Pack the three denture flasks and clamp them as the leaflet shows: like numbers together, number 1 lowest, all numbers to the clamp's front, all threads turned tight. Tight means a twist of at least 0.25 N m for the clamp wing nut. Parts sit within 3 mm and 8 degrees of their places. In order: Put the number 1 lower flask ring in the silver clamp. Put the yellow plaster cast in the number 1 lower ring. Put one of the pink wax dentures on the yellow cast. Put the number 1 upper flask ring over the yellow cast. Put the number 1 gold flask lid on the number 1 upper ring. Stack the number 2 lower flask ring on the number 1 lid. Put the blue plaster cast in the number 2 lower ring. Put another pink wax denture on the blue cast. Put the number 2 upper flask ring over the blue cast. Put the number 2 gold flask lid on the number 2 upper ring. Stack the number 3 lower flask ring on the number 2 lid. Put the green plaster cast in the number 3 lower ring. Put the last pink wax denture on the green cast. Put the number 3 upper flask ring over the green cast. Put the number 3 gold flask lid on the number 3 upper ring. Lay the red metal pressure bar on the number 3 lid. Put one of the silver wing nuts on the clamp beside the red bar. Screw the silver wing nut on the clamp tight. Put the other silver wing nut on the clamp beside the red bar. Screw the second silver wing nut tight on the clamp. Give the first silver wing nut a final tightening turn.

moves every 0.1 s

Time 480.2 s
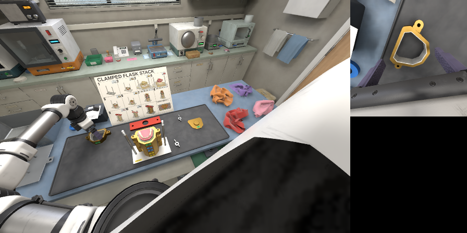C549 R384641341500600500585500447110e399577252

R500519500
R500516500
R500509500
hold
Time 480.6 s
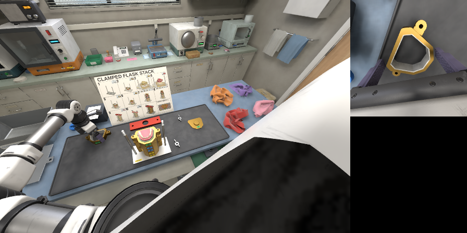C549 R384648341500600500585500447110e399580252

hold
R500500500500500500477
hold
hold
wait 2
